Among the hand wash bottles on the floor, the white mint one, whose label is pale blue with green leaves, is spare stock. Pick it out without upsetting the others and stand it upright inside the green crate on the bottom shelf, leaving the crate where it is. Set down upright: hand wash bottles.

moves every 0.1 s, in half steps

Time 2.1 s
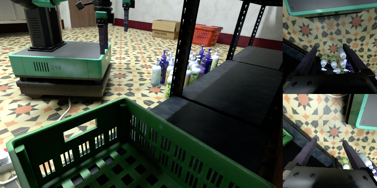C528 R463546429500600500498500600080e391499434 L481533496500600500497500600080e466478569

R500498500
R500504500 L500504500
R498518501e500518500 L498516501e500518500
R498534501e498536501 L498534501e500536500
R500546500e498544501 L498548501e498546501
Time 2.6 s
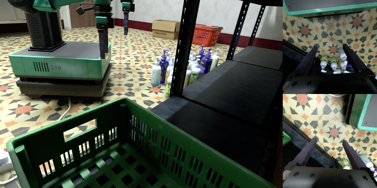C528 R463552429500600500498500600080e391502434 L481539496500600500497500600080e466481568

R500548500e500542500 L500548500e498544501
R498544501e499542498 L500544500e500544500
R500542500e500542500 L500542500e500544500
R500536500e500542500 L500538500e500540500
R500524500e502540499 L498524501e503534500
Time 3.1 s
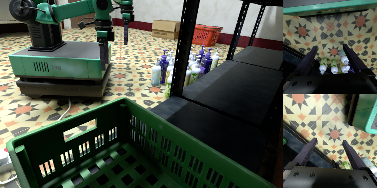C528 R463563429500600500498500600080e391514434 L481551496500600500497500600080e465493568

hold
hold
hold
hold
hold
R515506511500496500496 L500500521
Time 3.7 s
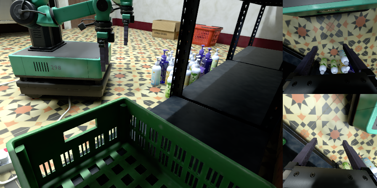C528 R463564429500600500498500600080e391516434 L481551496500600500497500600080e466495569

R535512526498492501493 L499500545
R554514546500488500500 L498500572
R566514562500482494496 L497500589
R570510580501478489500 L496500600
R571506590504478483497 L497498602
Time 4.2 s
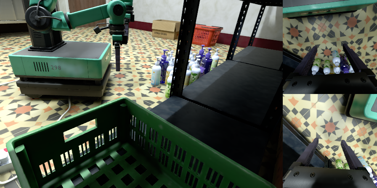C528 R477567442502600500484500599070e404521433 L481551515500600499498501600080e458492586

R567500595506478479500 L497498602
R564496598508476475496 L497500602
R563494602509476474500 L497500599
R561494603509476474497 L497500592
R561492603511476473500 L498500572
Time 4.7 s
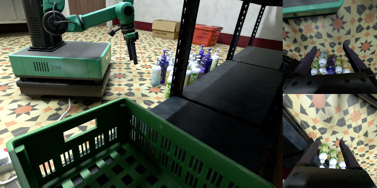C528 R495567468521597508464500593060e414524439 L480551541500600499498501600080e441483605

R559490604512476474497 L499498551
R558490606515476474500 L499498527
R558492606515474474496
R558494606516476476500
R557496604517476477497 L500500500
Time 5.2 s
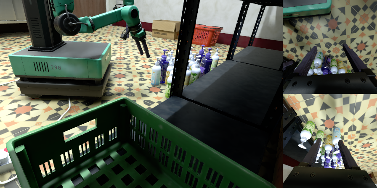C528 R510566495538589525445501583053e424524446 L480551548500600500498500600080e437479608

R554502598517478480500
R550510586514482483496
R540518560509490489500
R527522535506496495500
R513514515
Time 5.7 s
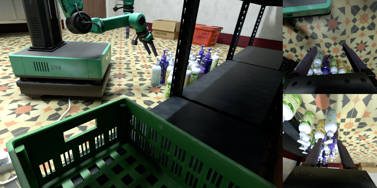C528 R522570514544582538434500575046e433523453 L480551548500600500498500600080e437479608

hold
hold
hold
hold
hold
R506516508
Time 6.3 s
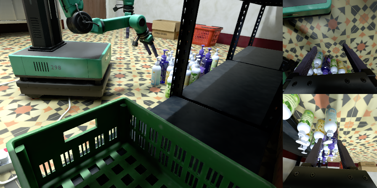C528 R522571514544581539434500575046e433523454 L480551548500600500498500600080e437479608

R516534515
R522544520
R524544522
R522540520
R520534517
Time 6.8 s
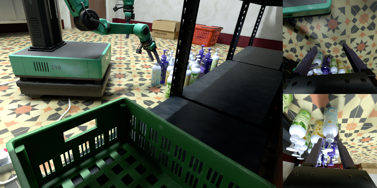C528 R528582520544581539434500575046e439521460 L480551548500600500498500600080e437479608

R513526512
R509516508500500497492
R505508506
R503504503500500500500
hold
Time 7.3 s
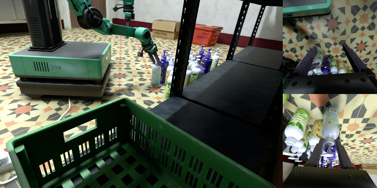C528 R530586522544581539434500575038e442519463 L480551548500600500498500600080e437479608

hold
hold
R499498498500500500462
hold
R500498500
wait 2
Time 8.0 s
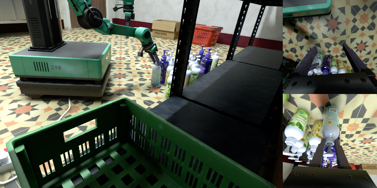C528 R530586522544581538434500575028e442519463 L480551548500600500498500600080e437479608

hold
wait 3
R500496500
hold
hold
R500476500
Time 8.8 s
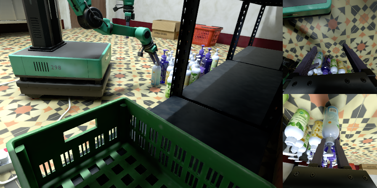C528 R530586522544581538434500575028e442519463 L480551548500600500498500600080e437479608

R497456497
R489438478500502500500
R478432453498504501500
R475426437500508500500
R478424427503510497500
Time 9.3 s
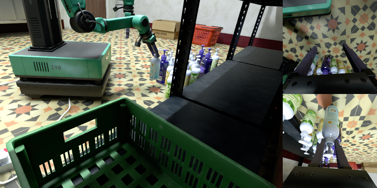C528 R526569512545582536437500578028e436522455 L480551548500600500498500600080e437479608

R481428419503512495500
R483434412505514493500
R484440406505516493500
R484446404505516493500
R483454399505514493500
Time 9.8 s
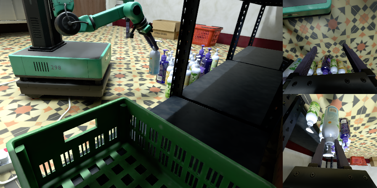C528 R521553488554577533448499585028e424524442 L480551548500600500498500600080e437479608

R483462396504514492500
R485466395502514493500e451490460
R483470394502514493500
R482474392503514495500
R482476392503514495500
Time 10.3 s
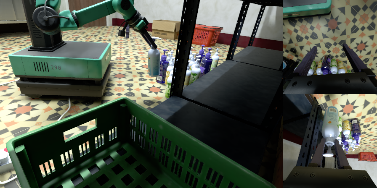C528 R516546460562573529458499591028e411521430 L480551548500600500498500600080e437479608

R482478392500514494500
R479478392500514494500
R478478393500514494500
R476478394502514493500
R473476394501516492500e458484496
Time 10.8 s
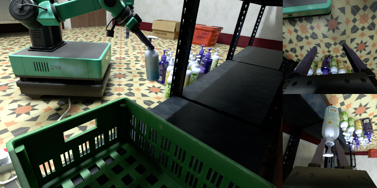C528 R511540432569569522470499595028e398514422 L480551548500600500498500600080e437479608

R469474395499518493500e460486505
R466470398500520494500
R462468399502522493500
R460466400501524492500
R459462401501526492500
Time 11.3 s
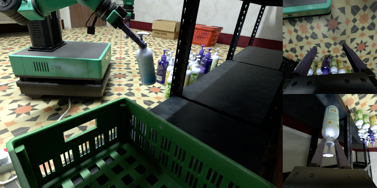C528 R501532405576564509488499599028e388510424 L480551548500600500498500600080e437479608

R459460401499528493500
R457462403498528491500
R461464407498528491500
R465466415498526491500
R473472434499520493500
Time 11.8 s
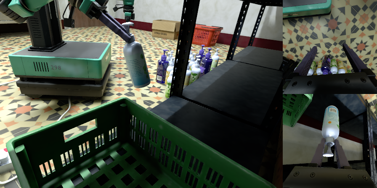C528 R491523381580559490512500599028e384509427 L480551548500600500498500600080e437479608

R482480455500514494500
R492488478499508496500
R496494493499504498500
hold
hold
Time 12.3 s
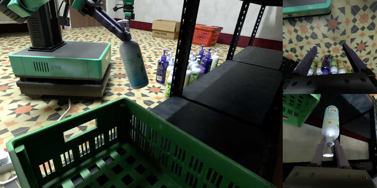C528 R489522376580558486518500598028e384509427 L480551548500600500498500600080e437479608

R493490482499506496500
R485484460498512494500
R476482434498520494500
R472484414497526497500
R470496402497530500500
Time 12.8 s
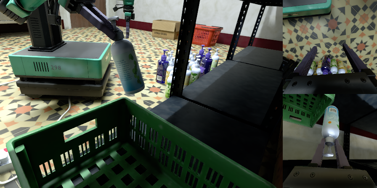C528 R484519361578556472533501594028e385510426 L480551548500600500498500600080e437479608

R471512404500532503500
R478536412502532506500
R487558422506528510500
R496574433510524515500
R503580442513522518500
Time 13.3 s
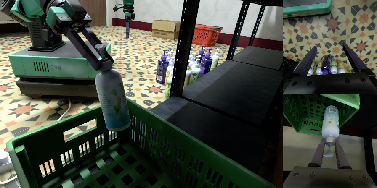C528 R481534339563565458555500583028e393510420 L480551548500600500498500600080e437479608

R507586452514520520500
R509586458515516521500
R510586463516512518500
R510578468514510517500
R506562482509508511500
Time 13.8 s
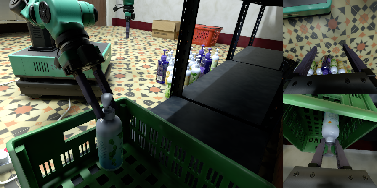C528 R484556329546580461565499576028e408508410 L480551548500600500498500600080e437479608

R502540493502504506500
R502520499
R500504500
hold
hold
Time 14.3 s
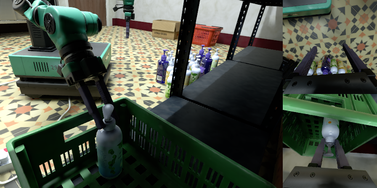C528 R484561328544581461566500575028e411508410 L480551548500600500498500600080e437479608

hold
R498496501500500500500
hold
R500494500
hold
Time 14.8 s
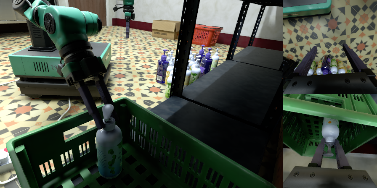C528 R484561328544581461566500575028e411508410 L480551548500600500498500600080e437479608

hold
hold
R500498503
R500502503
R500504500
R500506500
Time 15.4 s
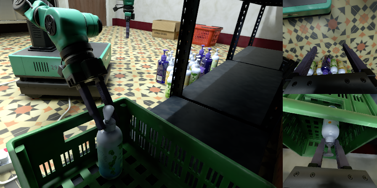C528 R484562328544581461566500575028e411508410 L480551548500600500498500600080e437479608

R498506501
R498506501
R500504500
R500508500
R498496501
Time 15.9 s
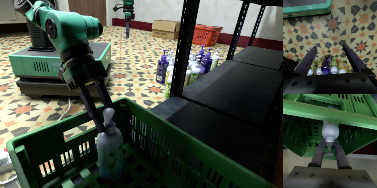C528 R484563328544581461566500575028e412508410 L480551548500600500498500600080e437479608

hold
hold
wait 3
R500498500500500500518
hold
hold
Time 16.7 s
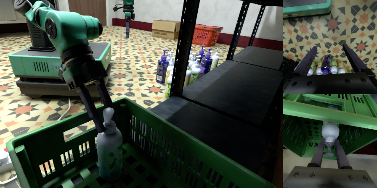C528 R484563329544581461566500575043e412508410 L480551548500600500498500600080e437479608

hold
R495492504
R488478510
R477464519499500498517
R463456531
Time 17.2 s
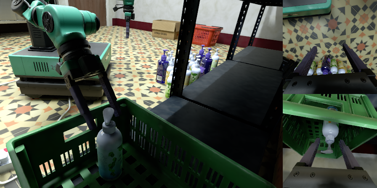C528 R481559331545580461566500575063e408509411 L480551548500600500498500600080e437479608

R451454541496500495517
R442458552492500491500
R436468554490500488500
R439478552490498488500
R448486544491498489500
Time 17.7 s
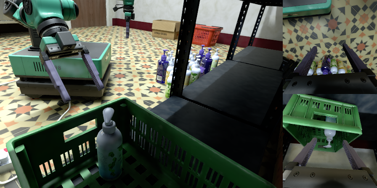C528 R467550343551574455566500575080e390513427 L480551548500600500498500600080e437479608

R462490532492500491500
R477494519495500494500
R489498509
hold
hold
hold
